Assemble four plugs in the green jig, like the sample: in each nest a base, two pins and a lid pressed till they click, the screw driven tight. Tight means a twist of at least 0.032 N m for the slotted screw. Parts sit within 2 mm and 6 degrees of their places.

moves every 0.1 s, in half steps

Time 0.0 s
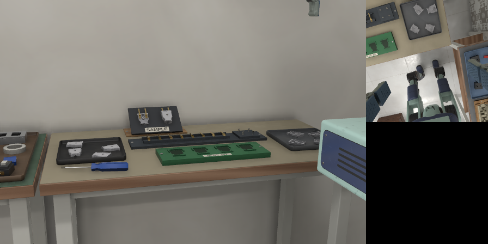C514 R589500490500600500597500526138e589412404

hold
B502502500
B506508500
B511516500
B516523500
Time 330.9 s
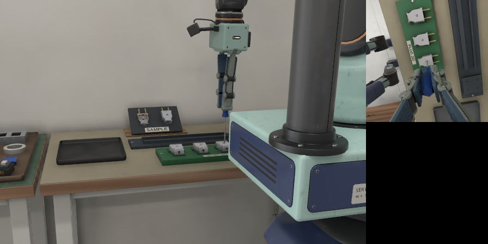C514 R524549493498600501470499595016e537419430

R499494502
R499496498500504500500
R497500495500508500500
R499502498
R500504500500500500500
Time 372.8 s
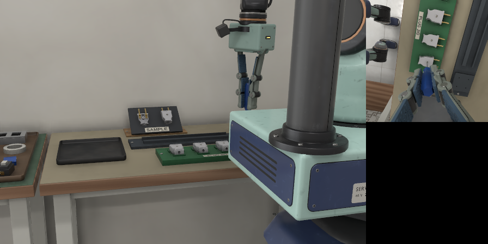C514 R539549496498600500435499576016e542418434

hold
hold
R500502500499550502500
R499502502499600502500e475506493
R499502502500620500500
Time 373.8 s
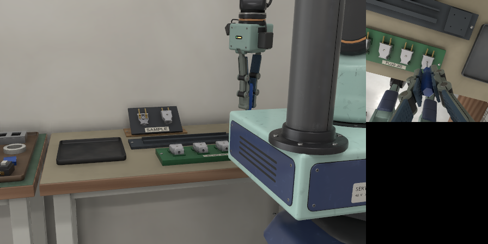C514 R538549497499600502577499563016e530421431

R504502501501620498500e444524493
R504502501500620500500
R504502501500620500500e438534494
R504502501501620498500
R502502499501620498500
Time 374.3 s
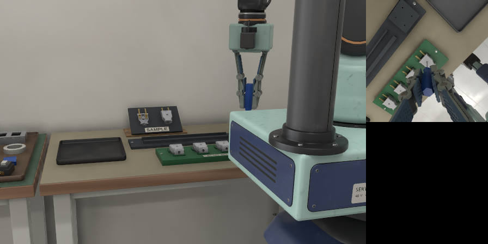C514 R539549497501600501590499457016e515429429

R502500499501610498500e443540495
R502496499501568498500
R500492500500516500500
R500494500498454499500
R499498502498406499500e543468501
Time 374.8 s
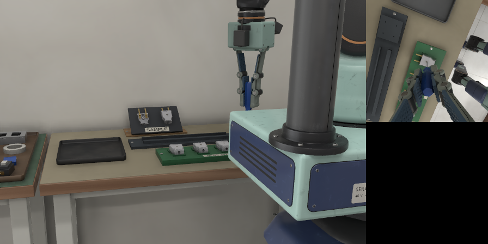C514 R539548497502600500582499443016e510432428

R497500503500382500500
R496500499500380500500
R496498499500382500500e555468504
R496498499498382499500
R496500499498380499500
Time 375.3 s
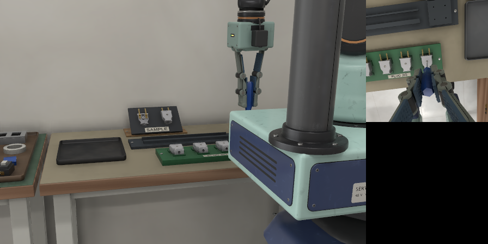C514 R538548497500600502587499549016e525423429

R497500497500380500500e548482506
R499500498500382500500
R499500496500382500500
R499500496498380499500e537490508
R502500494498380499500
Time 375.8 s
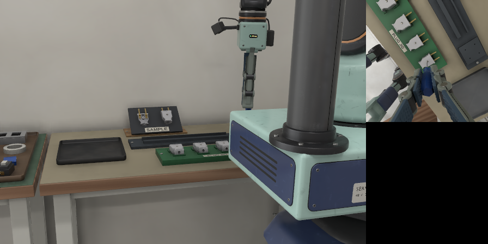C514 R538548496499600501494499600016e537419431

R501502496500380500500
R503502497499388502500e521498508
R502502499500418500500
R500504500500450500500
R499504504500478500500
